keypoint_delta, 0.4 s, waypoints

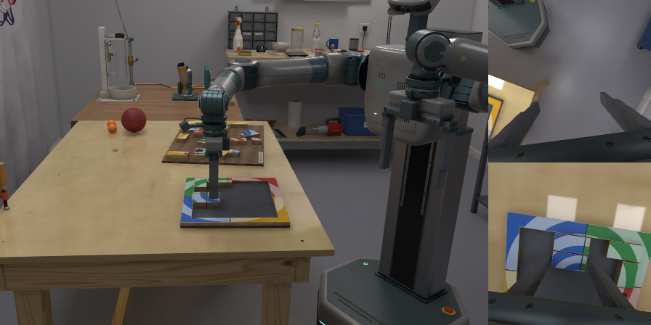R -76 562 1380, 0 100 0, -6 0 100, 84. L 364 362 1005, 0 100 0, 58 0 -81, 128. Base. Camera 620, 1 33 94, 100 -2 0

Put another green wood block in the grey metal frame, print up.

R498466571517500493485500506 L500500500501500500501500500
